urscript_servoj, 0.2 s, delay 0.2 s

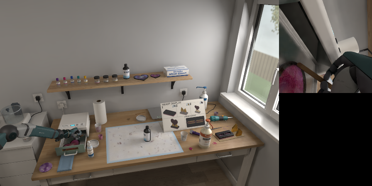R joints -42 69 62 -11 -31, 663 531 62, 52 5 -85, 38 88 28, 0, tips 18 37 106, 19 57 107, 6 45 64. Torso joints 611. Base. Camera 790 -879 1121, 24 86 -45, 96 -28 -2
servoj([-0.7273, 1.2043, 1.0891, -0.1873, -0.5394])
rq_move(255)
set_thumb([0.018, 0.037, 0.106])
set_index([0.019, 0.057, 0.107])
set_middle([0.006, 0.045, 0.064])
set_torso([0.611])
set_base([0.000, 0.000, 0.0000])

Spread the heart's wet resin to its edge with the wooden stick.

servoj([-0.7101, 1.2387, 1.0165, -0.1519, -0.5411])
rq_move(254)
set_thumb([0.018, 0.041, 0.104])
set_index([0.019, 0.054, 0.106])
set_middle([0.006, 0.044, 0.065])
set_base([0.000, 0.000, 0.0002])
